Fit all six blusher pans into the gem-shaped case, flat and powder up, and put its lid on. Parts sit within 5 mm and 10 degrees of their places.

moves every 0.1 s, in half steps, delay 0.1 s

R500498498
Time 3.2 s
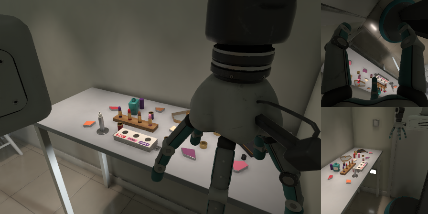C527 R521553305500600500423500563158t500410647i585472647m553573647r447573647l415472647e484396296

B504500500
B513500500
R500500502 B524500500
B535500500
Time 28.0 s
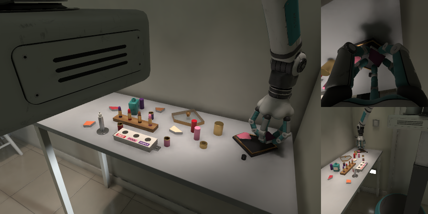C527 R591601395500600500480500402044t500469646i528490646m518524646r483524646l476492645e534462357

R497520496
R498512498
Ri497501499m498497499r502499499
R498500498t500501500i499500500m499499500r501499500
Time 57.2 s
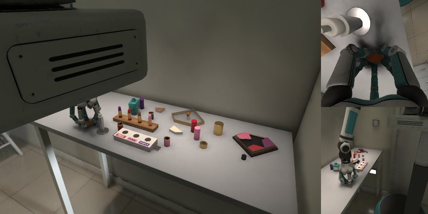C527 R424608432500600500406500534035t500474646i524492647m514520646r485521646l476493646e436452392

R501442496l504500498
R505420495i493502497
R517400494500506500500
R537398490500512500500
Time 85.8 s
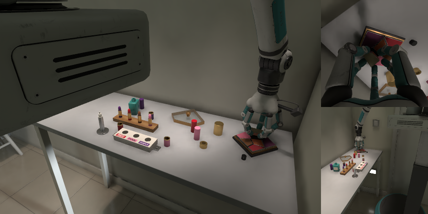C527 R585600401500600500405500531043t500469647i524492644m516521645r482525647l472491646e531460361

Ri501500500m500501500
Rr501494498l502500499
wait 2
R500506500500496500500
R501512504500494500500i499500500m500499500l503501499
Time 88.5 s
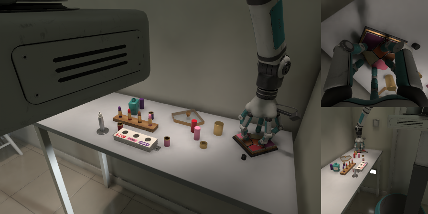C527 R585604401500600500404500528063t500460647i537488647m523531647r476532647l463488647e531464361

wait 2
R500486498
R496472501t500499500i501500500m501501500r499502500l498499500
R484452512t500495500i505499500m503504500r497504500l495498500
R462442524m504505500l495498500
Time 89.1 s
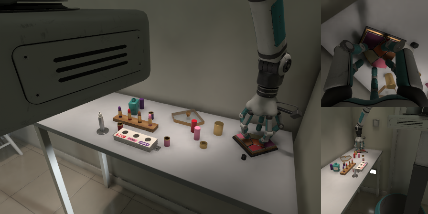C527 R585601401500600500404500528064t500460647i538488647m523532647r476533647l463488647e531461361

R436448544t500496500i504499500
R413468561i502499500
R402484570l499500500
R400494570
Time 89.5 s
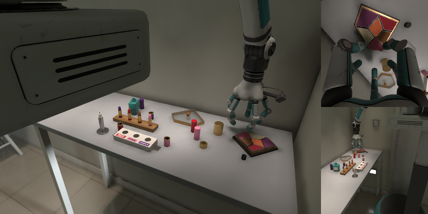C527 R572591410500600500404500528074t500455647i542486647m527536647r474536647l458486647e524450366

R400498570
R398498570
R400498570
R402502568
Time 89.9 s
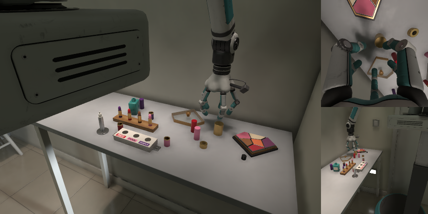C527 R553591424500600500404500528074t500455647i543486647m527537647r474536647l458486647e512448376

R414510559
R431514549
R455518530
R476518513
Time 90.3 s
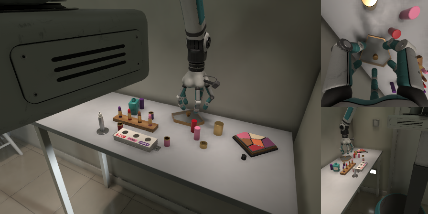C527 R532593439500600499404500528074t500455647i543486647m527537647r474536647l458486647e502450384

R493512504
hold
hold
hold
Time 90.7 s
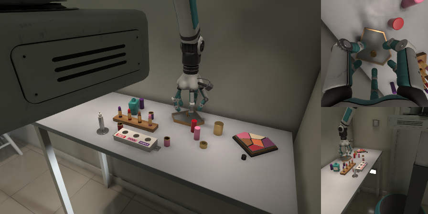C527 R529596442500600500404500528074t500455647i543486647m527537647r473536647l458486647e500453386

hold
hold
R501496496
hold
hold
R502498498
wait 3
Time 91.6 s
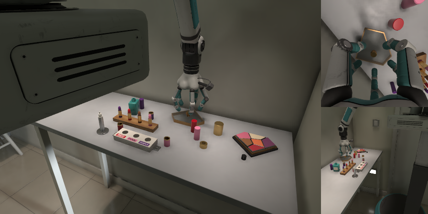C527 R529596442500600500404500528074t500455647i543486647m527537647r473536647l458486647e500453385

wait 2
R500506498t500504500i497501500m498497500r502497500l503501500
R498514500t500508500i493502500m496494500r504494500l507502500
R498528500t500510500i490503500m494492500r506492500l510503500
R498536500t500511500i489504500m493491500r507491500l511504500
R500530498t500511500i489504500m493491500r507490500l511504500
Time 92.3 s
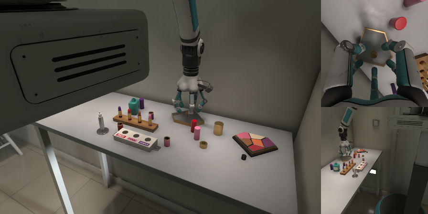C527 R529598442500600500404500528065t500461647i539487647m524533647r476533647l461487647e500456386

R500518500t500506500i490503500m493491500r507491500l510503500
R500508498t500506500i495502500m497496500r503496500l505502500
Rt500502500m499498500l502500500
Rt500506498i494502497m497495497r504495497l506502497
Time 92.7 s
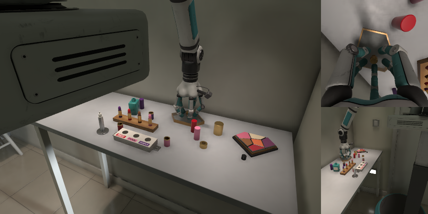C527 R529604442500600500404500528039t500472647i526492647m516523647r484522647l474492647e501460387

Rt500511495i486504493m492488493r509488493l514504493
R502498498t500517492i478507488m486481488r514481488l522507488
R502498498t500517490i476507485m485480485r514480485l524508485
Rt500494503i507498504m505507505r495506504l493498504
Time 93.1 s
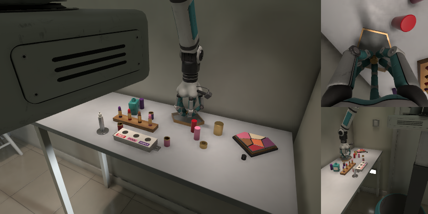C527 R529604442500600500404500528016t500483643i515495642m509513641r491513642l485495642e501460387

Rt500500501i497501500m500500501r501498500l502501500
Rt500508496i487505493m493491494r507490493l512504493
Rt500515492i480507487m488483487r512483487l520507487
R500494498t500512492m489485488
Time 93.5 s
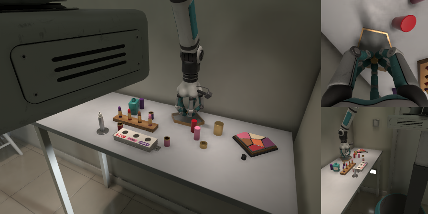C527 R529604442500600500404500528015t500484643i515495643m509513642r491512642l485495642e501460387

R500482498t500511493m490486489
R502464498
R502438498
R505420493500508500500
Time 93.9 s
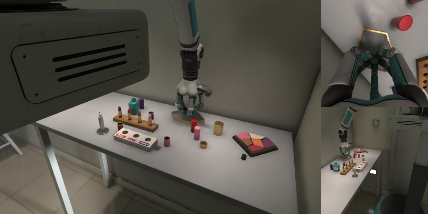C527 R529601442500600500404500528013t500485643i514495642m509512642r492512642l486496642e500457386

R517422482500530500500
R531442471500552500500
R543468462500570500500
R546486458500578500500
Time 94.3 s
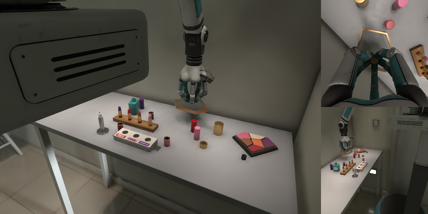C527 R531587440500600500409500542013t500485643i514495642m509512642r492512642l486496642e501445382

R548496457500580500500
R548498457500582500500
R548498457500582500500
R548496457500582500500
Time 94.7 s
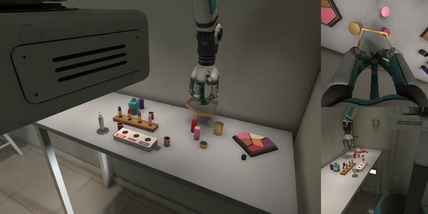C527 R543585431500600500453500588013t500485643i514495642m509512642r492512642l486496642e507442378

R548496457500582500500
R548498457500580500500
R546498458500580500500
R546498458500582500500
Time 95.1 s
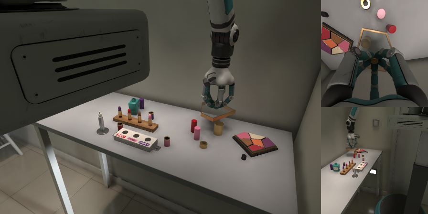C527 R553585422500600500512500599013t500485643i514495642m509512642r492512642l486496642e513442373

R548498457500582500500
R548498455500582500500
R548498457500582500500
R548498457500582500500
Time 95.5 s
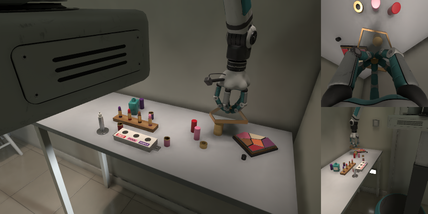C527 R563585413500600500566500575013t500485643i514495642m509512642r492512642l486496642e519442368

R548498457500580500500
R546500458500580498500
R546506458500582498500
R545518460500578500500
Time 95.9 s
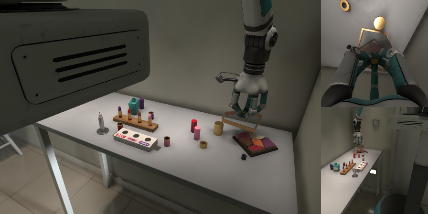C527 R574585404500600500597500524013t500485643i514495642m509512642r492512642l486496642e524443363

R538538466500566500500
R525550474500548500500
R513544485500526500500
R505528495502510498500i482506487m490487490l518505488
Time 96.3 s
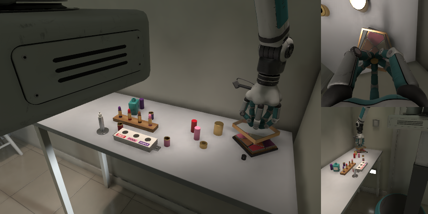C527 R582593397500600500597500476013t500485643i514495642m509512642r492512642l486496642e530451359

R500512498
hold
hold
hold
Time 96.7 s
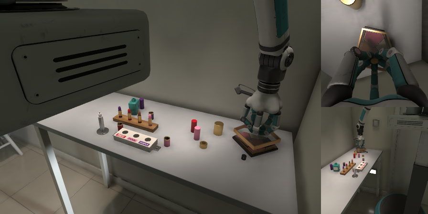C527 R583597397500600500596500471013t500485643i514495642m509512642r492512642l486495642e531454359

hold
hold
R498498500
hold
R498498498
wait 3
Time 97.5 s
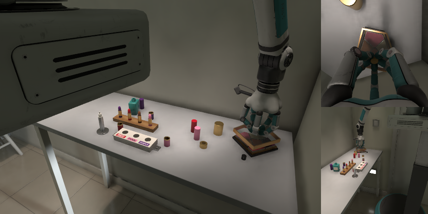C527 R582597397501600500596500471013t500485643i514495642m509512642r492512642l486495642e531454360

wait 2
R498504500
R498512500500502500500
R498520498
R500524498500502500500
R500520500
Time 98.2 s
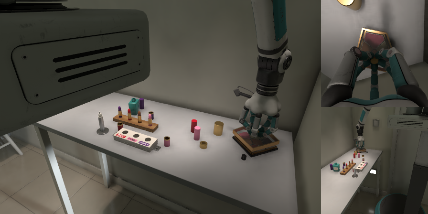C527 R582599397500600500596500471013t500485643i514495642m509512642r492512642l486495642e531456360

R500514498
R500506498
R498508498
R498506500
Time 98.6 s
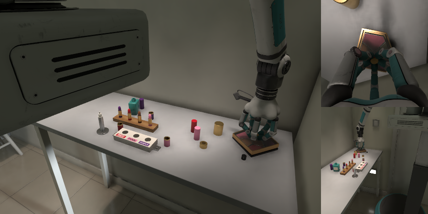C527 R582602397500600500595500470013t500485643i514495642m509512642r492511642l486495642e531459360

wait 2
R498500500t500505497i490503494m495493495r506492494l509503494
R498498500t500499500i499500500m500499500r500499500l501500500
R498498500i501500500m500501500r500501500l499500500
Rm500501500
Rt500499500i501500500m501501500r500500499
Rr500500499l500499500
Rt500496500i504498500m503503500r498503500l497498500
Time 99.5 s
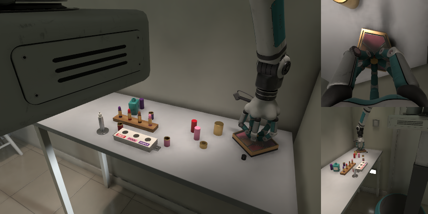C527 R582603397500600500595500470018t500483643i516495642m509514642r490514642l484495643e531459360

Ri503499500
Rm502502500r498503500l497498500
Rt500498501i503499501m501502501r499502501l497499501
Rt500495502i505498502m503504502r497504502l495499502
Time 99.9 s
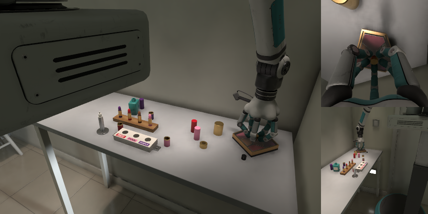C527 R582603397500600500595500470025t500479643i518494642m512516642r488516642l481493643e531459360

Rt500493503i508498503m504506503r496506503l493498503
Rt500491502i509497503m506508503r495507503l491498503
Ri507498502r496506502l493498502
Rt500496501i505498501
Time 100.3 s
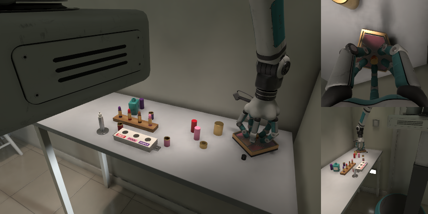C527 R582603397500600500595500470040t500471646i526491645m516523645r484522645l473491646e531459360

R500496498t500497501i503499501m502503501r498503501l497499501
R500488498t500495501i506498501m503505501r496505501l494498501
R500478498t500493501i507498501m504506501r496506501l493498501
R500460498t500495500
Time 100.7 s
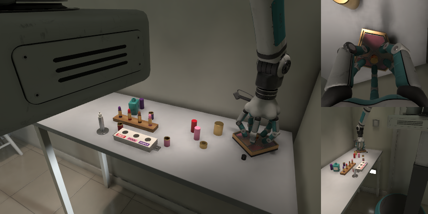C527 R582602397500600500595500470049t500467647i531490646m519526646r481526646l469490647e531459360

R498444498i503499500l497499500
R498436498
R498440498
R500454498
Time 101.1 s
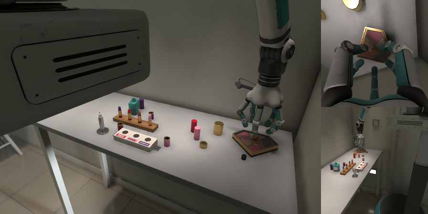C527 R582590397501600500595500470059t500462647i536488647m522531647r478531647l464488647e530450359

R500470498
R500486498
hold
hold
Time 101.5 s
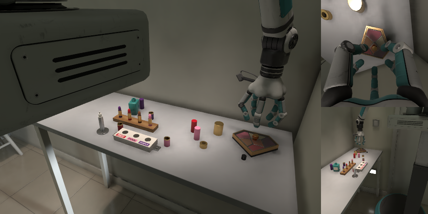C527 R582585397500600500595500470060t500462647i536488647m522531647r478531647l464488647e528444358

hold
hold
hold
hold
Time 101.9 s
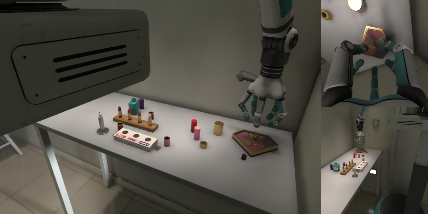C527 R582585397500600500595500470060t500462647i536488647m522531647r478531647l464488647e528444358

hold
hold
hold
hold
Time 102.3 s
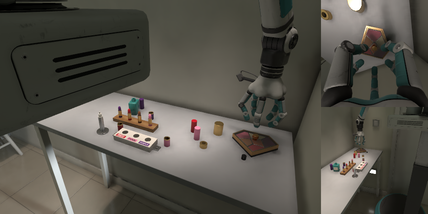C527 R582585397500600500595500470060t500462647i536488647m522531647r478531647l464488647e528444358

done
